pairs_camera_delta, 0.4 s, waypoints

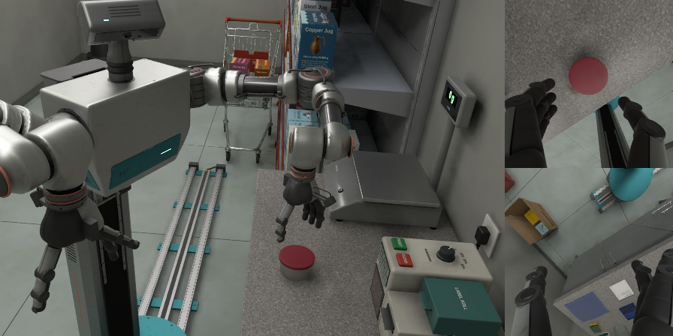R -285 177 790, -5 87 49, 55 -38 74, 126, tips 0 -76 145, 23 103 129, 0 74 147, -23 103 129. L 112 149 1215, -5 87 48, -73 30 -61, 97, tips 0 56 147, 23 -59 148, 0 -59 148, -23 -59 148. Base. Camera 855, 5 -87 -49

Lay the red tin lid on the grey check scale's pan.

R: position x=+0 y=+0 z=+0 thumb thumb_x=+0 thumb_y=+0 thumb_z=+0 index index_x=+0 index_y=+0 index_z=+0 ring ring_x=+0 ring_y=+0 ring_z=+0 | L: position x=+5 y=+13 z=+20 rotation rx=+0.0 ry=+0.1 rz=+0.0 grip=+14 thumb thumb_x=+0 thumb_y=+9 thumb_z=-2 index index_x=+0 index_y=-5 index_z=-1 middle middle_x=+0 middle_y=-5 middle_z=-1 ring ring_x=+0 ring_y=-5 ring_z=-1
